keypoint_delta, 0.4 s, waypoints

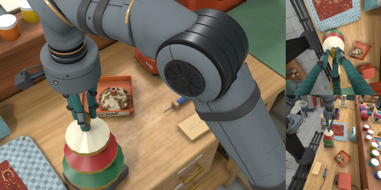R -122 600 422, 0 100 0, -90 0 43, 26. Camera 890, 1 78 63, 100 -1 0

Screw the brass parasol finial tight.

R501501500465500484531500516
